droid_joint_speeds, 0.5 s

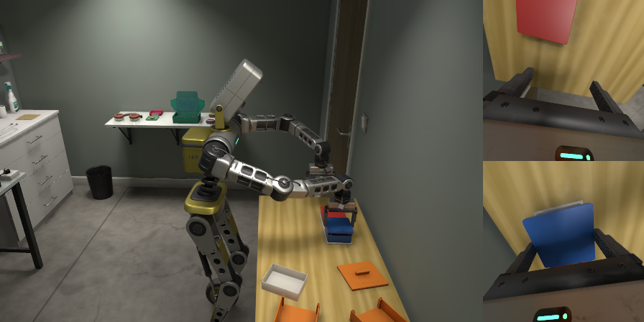R joints 68 4 -62 39 -124 89 -66, 587 -97 872, 0 0 -100, -99 -11 0, 108. L joints 86 30 -97 83 88 -80 -30, 503 136 924, 1 0 -100, -99 -11 0, 110. Torso joints 447. Base. Camera 393 -1514 1801, -15 90 -41, 99 17 -1

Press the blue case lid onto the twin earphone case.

[0.00, -0.01, 0.00, -0.02, 0.00, -0.01, 0.00, 0.18, 0.02, 0.14, 0.01, 0.15, -0.01, -0.02, 0.02, 0.00, 0.002, 0.000, 0.000, 0.000]
